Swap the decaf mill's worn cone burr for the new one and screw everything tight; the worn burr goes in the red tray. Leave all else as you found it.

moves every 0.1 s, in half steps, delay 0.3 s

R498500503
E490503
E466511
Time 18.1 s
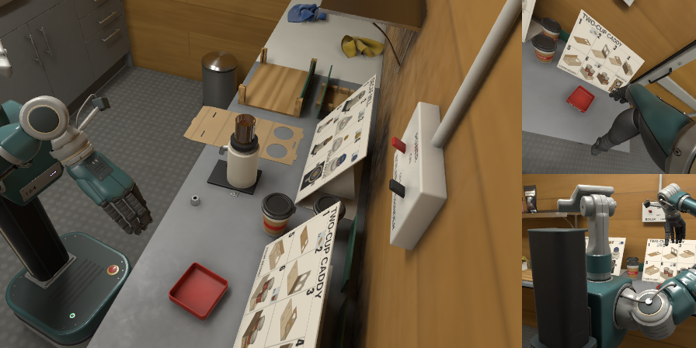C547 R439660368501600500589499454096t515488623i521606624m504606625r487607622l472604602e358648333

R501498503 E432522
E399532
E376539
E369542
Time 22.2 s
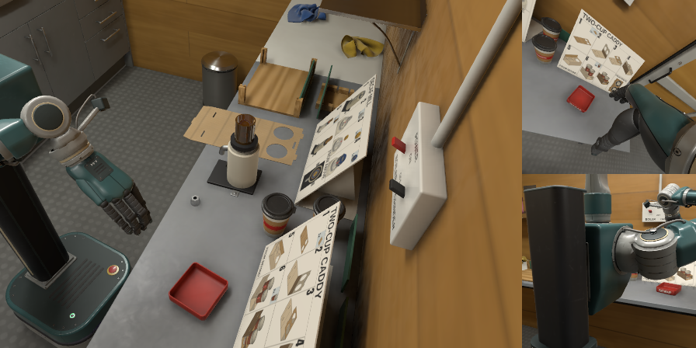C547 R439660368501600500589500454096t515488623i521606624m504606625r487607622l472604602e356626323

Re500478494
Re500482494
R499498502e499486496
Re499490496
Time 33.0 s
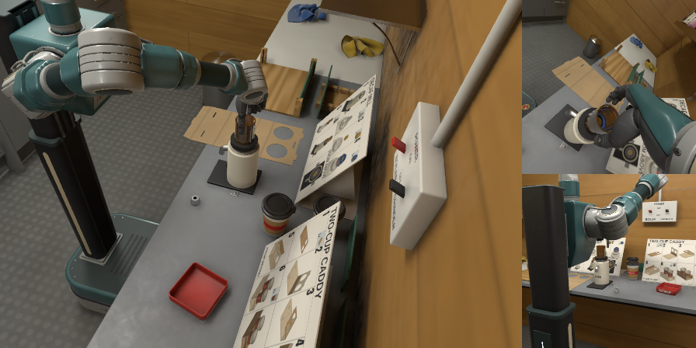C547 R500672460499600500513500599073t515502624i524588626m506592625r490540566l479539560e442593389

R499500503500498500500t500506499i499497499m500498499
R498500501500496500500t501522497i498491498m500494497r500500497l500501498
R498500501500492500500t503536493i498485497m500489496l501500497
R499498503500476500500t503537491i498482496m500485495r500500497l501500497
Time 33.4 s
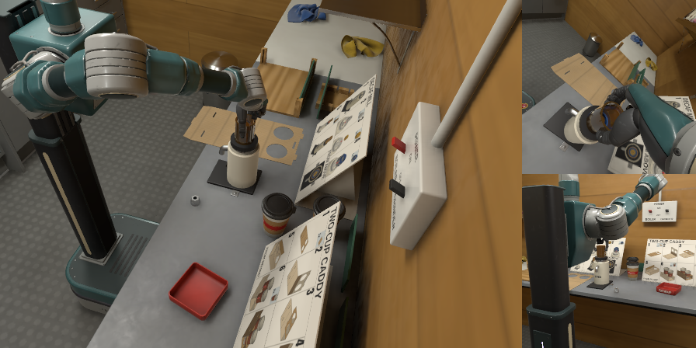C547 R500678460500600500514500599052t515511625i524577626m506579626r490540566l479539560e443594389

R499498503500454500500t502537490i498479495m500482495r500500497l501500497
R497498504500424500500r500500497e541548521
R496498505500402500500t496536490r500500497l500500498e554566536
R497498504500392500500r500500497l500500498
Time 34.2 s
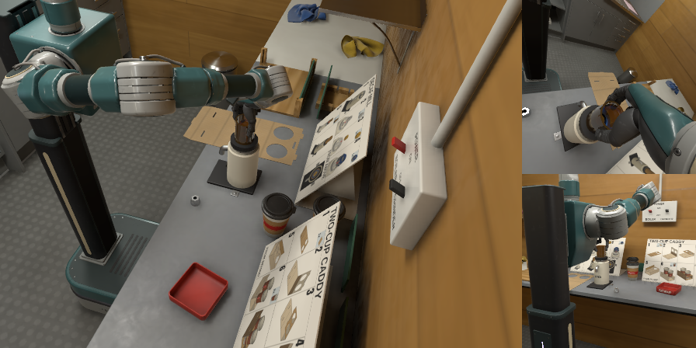C547 R500678460501600500445501583049t517513624i524577625m505578625r491540560l479539554e454608396

R500498504498390501500t499536490r499501499l500501499e526552563
R501498506498390501500
R499498507500390500500e505488554
R499498507500390500500t499535491r500501499l500501499
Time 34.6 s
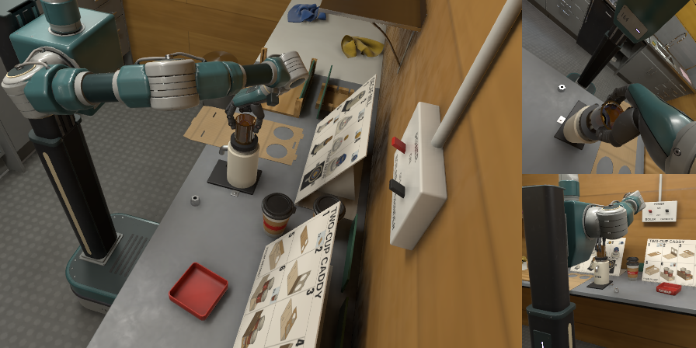C547 R500678460501600500402501518049t517513624i524577625m505578625r491541558l479540552e462616412

R498498505498390501500
R497498506498388501500e496486497
R497498506500388500500e496500472
R497498506500388500500e495506457
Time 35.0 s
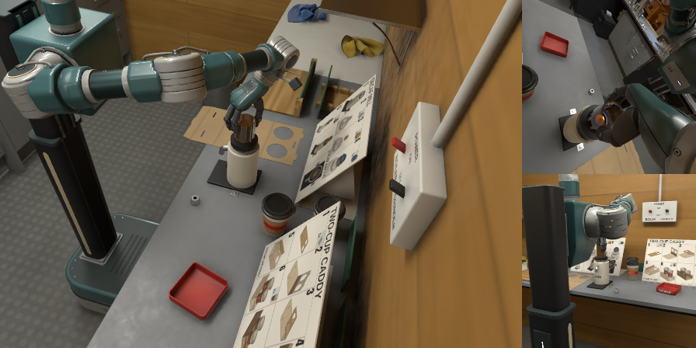C547 R500678460500600500418500442049t516514624i524578626m505579625r490542557l478541552e463617421

R497498506500390500500e486474462
R497498506500390500500e472438463
R496498505502388499500
R496498505502388499500
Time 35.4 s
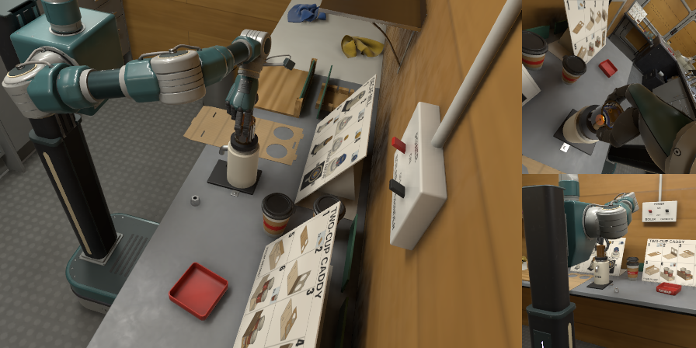C547 R501678460500600500485500401049t516514624i524578626m505579625r490542556l478542551e462615417

R496498505500388500500e469494414
R496498505500388500500
R495498503503390501500
R495500503503390501500
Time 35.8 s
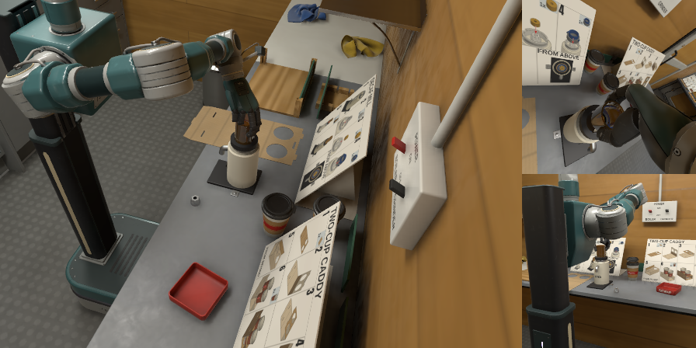C547 R501678460500600500552500415049t515514624i524578626m505579625r490542556l478542551e457606406

R495500503503392501500
R496500502502408499500
R496500502502432499500
R496498502502462499500
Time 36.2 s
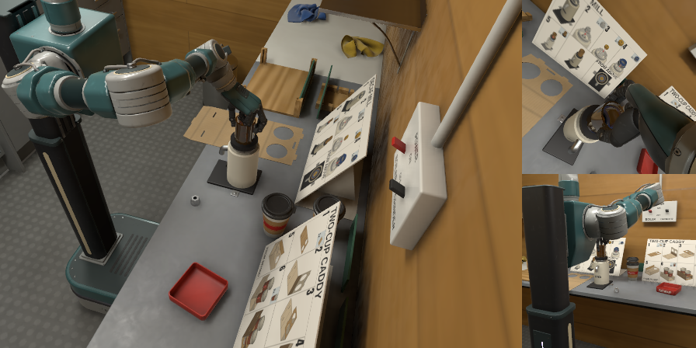C547 R500677460500600499599500488049t514514624i524577626m505579625r490542556l478542551e449608387

hold
hold
hold
R498500501501504502500t500519497i499489498m501490498
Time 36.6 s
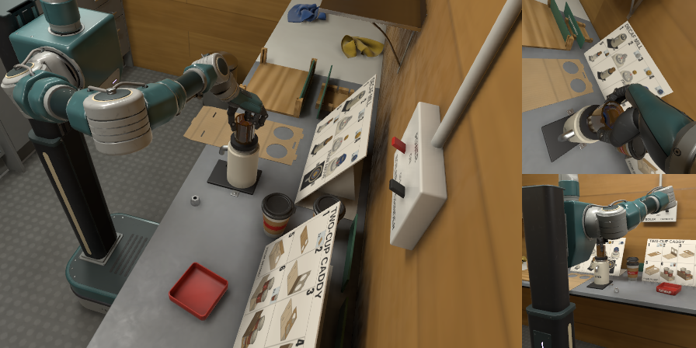C547 R500677460501600499593500537049t514514624i524577626m505579625r490542556l478542551e443612377

R498500501501510502500t500499500i500499500m500499500
R497500502500526500500i500501500m500501500
R497500502500546500500t500499500i499502500m499502500e516480530
R497500502500574500500t500499500i499502500
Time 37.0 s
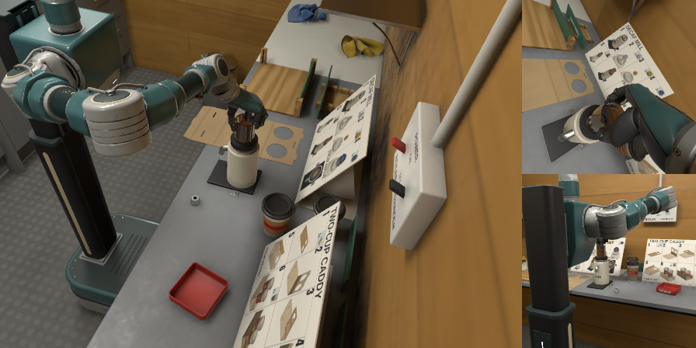C547 R500677460500600500593500536050t514513624i525578626m506579625r490542556l478542551e443613376

R497498504498596501500t500498500i499502500m500502500
R498498505497608499500t500493500i499507500m500507500r500499504l501498502
R498498505499610498500t500494500i499509500m501508500l501497503
R497498504499610498500t501497500i500505500m501504500r500497504l500498505e540496592
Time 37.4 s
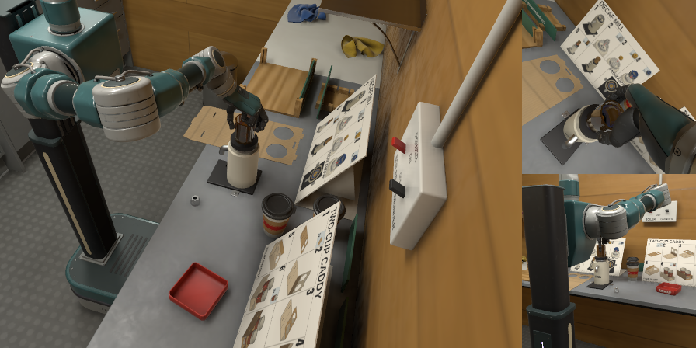C547 R500677460500600500600500496056t514511624i524581626m505582626r490542556l478542551e446609382

R498498501498610501500i500500499m501500500r500499505
R499500503498610501500i500498500l500499503e530506586
R497500504500610500500t500501500i500499500r500501503l501500502e529526573
R497498504499610498500r500500502l501500502e530558550
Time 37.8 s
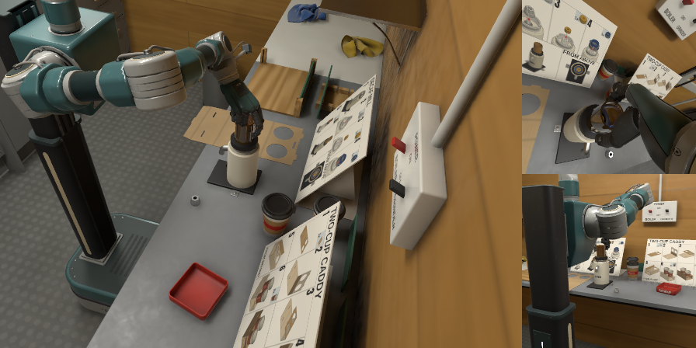C547 R500677460501600500567500426068t515505624i524589626m506589626r490540561l478539555e455607401

R497500502498610501500r500500502e522548545
R497502499498610501500l500500502e512516546
R498498501499610498500e503494539
R497498502499608498500e504504523
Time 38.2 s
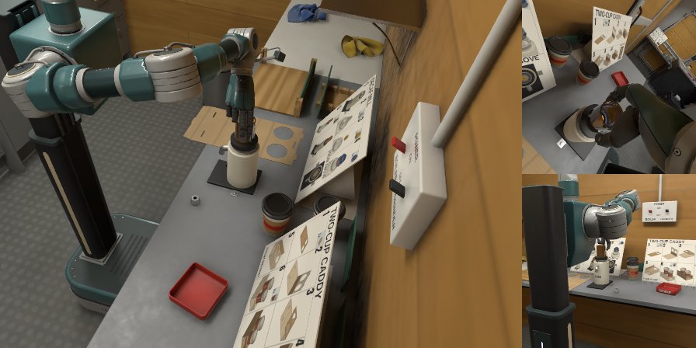C547 R500677460501600500503500400067t515506624i524587625m507588626r490540565l479539558e461613415

R498498501500608500500
R498500501500608500500e506544474
R497502499502610499500e508560448
R496502497499610498500
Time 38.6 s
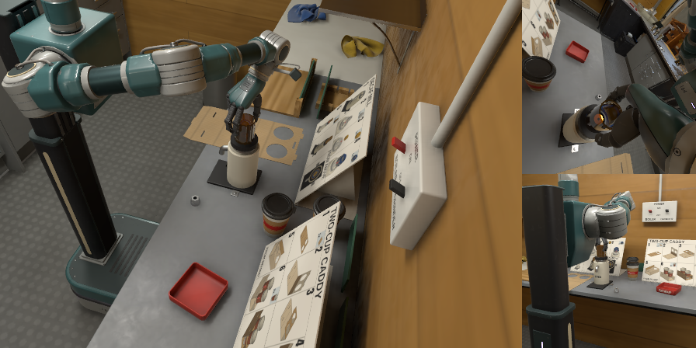C547 R500677461500600499424500436066t515506624i524587625m507588626r490540566l479539560e463614422

R496500497499610498500
R496498500499608498500e478498419
R497500502502610499500
R497500502501610497500
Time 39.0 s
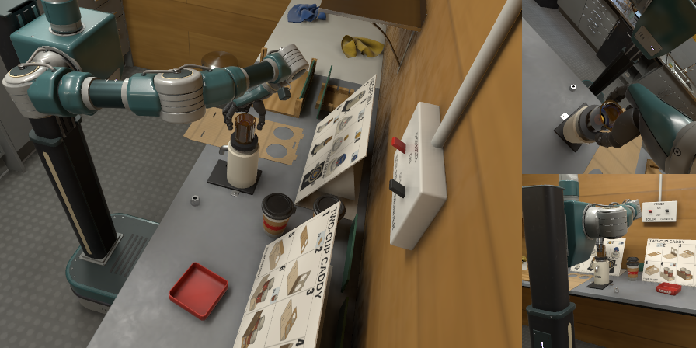C547 R500677460500600499401500510066t515506624i524587625m507588626r490540566l479539560e463623413

R497498502501610497500
R497498502501610497500
R497498502501606497500
R497498504501588497500
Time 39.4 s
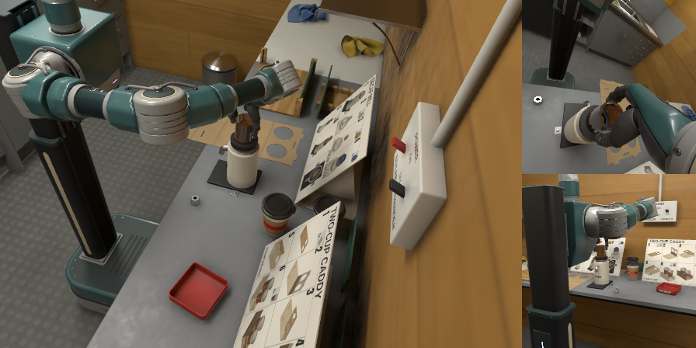C547 R500677460500600499431501572066t515506624i524587625m507588626r490540566l479539560e457622395

R497498504501564497500
R497500504501536497500
hold
hold
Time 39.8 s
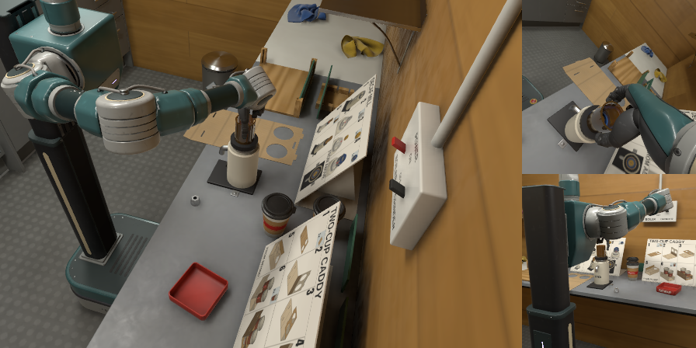C547 R500677460499600499498501600066t515506624i524587625m507588626r490540566l479539560e447614380

hold
Rt500503500i500498500m500497500
R497500504500498500500t500509500i500492500m500491500
Rt500512500i500488500m500488500
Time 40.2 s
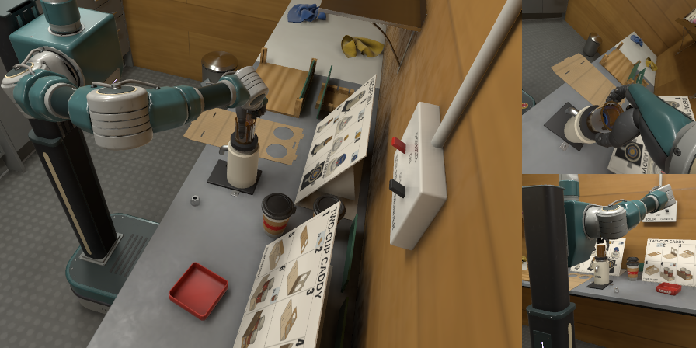C547 R500677460500600500514500599066t515506624i524587625m507588626r490540566l479539560e444611378

R499500503500498500500t500512500i500488500m500488500
R499500503500496500500t500499500i500496500m500499499
R498500501500490500500t500511499i499497499m499494498r500500499l500501499
R498500501500474500500t501523496i499493498m499490496r500500497l501500497
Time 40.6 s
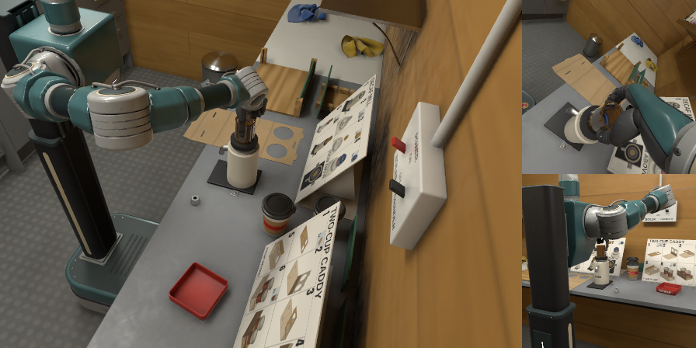C547 R500677460500600500513500599053t515512624i524580626m507581626r490540566l479539560e444611378

R498498501500454500500t501530494i499488498m499485496l501500497
R499498503498426501500i499487498r500500497l501500497
R499498503498404501500t500529494i499485498m500483496r500500497l501500497
R500498504500392500500r500500497
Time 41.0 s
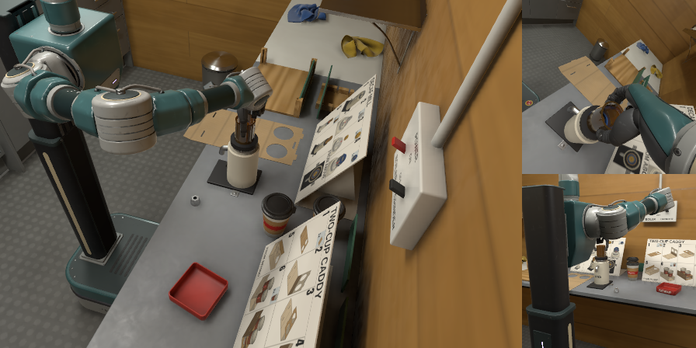C547 R500677460500600500499500600050t516514624i523578625m506580625r490540564l479539558e446614379

R500498504500390500500t500530493r500500497l500500498
R500498504500390500500
R498498505500390500500r500501497l500501498
R498498505498390501500
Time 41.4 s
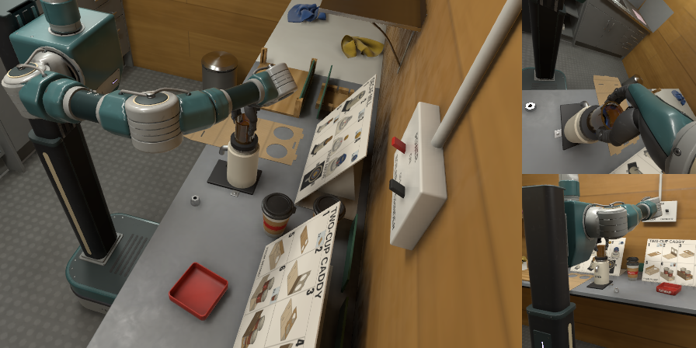C547 R500677460500600500435500576050t517514625i524577625m506579625r490540561l480539554e455622390

R498498505498390501500e521492587
R497496506498390501500t498530493r499501499l500501499e510464579
R497496506498390501500e498444567
R497496506498390501500
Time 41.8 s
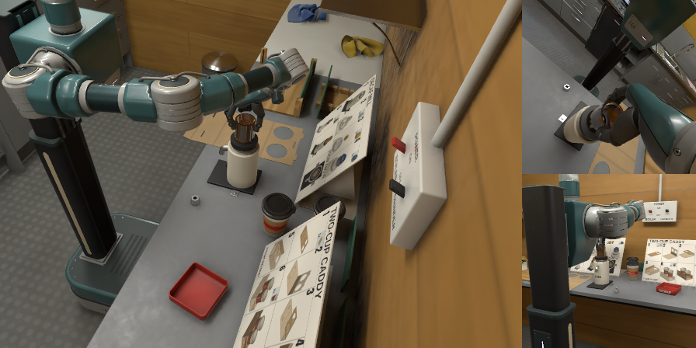C547 R500677460500600500400500507049t517514625i524578625m506579625r491540558l479540552e463624409

R496496505498388501500t497530493r500501499l500501499
R494498506500388500500e495486496
R494498506500390500500e496498477
R494496506500390500500e497508461
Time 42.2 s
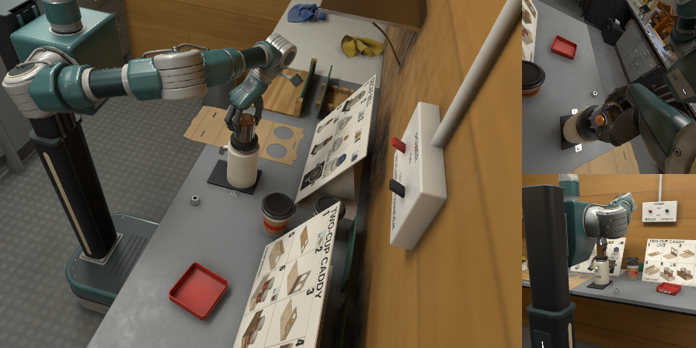C547 R500677460500600500425500434049t517514625i524578625m506579626r490541557l479541552e463616421

R494496506500388500500e484468463
R493496504500388500500e472440463
R493496504500390500500e469448448
R492498502500390500500t496529493m500483495r500501500e473484426
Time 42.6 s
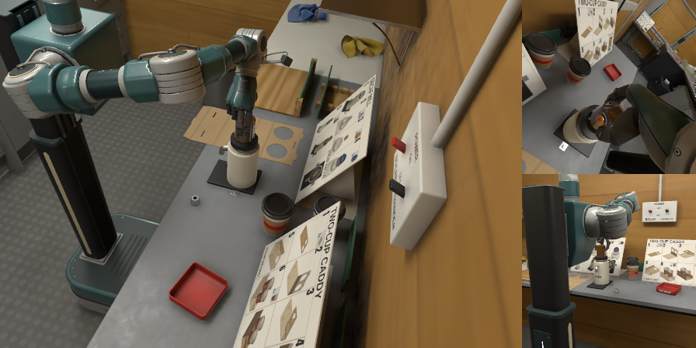C547 R501677460500600500495500400049t517514624i524578626m506579626r490542556l478542551e462614417

R492498502500388500500e469500412
R494498501500388500500
R494498501503388501500
R493498499503390501500
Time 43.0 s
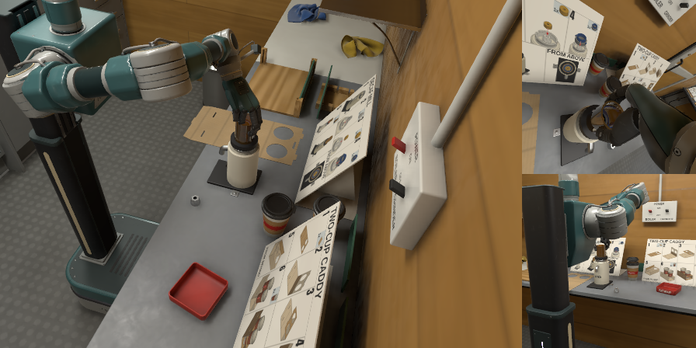C547 R501677460500600500561500420049t517514624i524578626m506580626r490542556l478542551e457606406

R493498499503392501500
R495498498502410499500
R496498500502434499500
R497498499502464499500
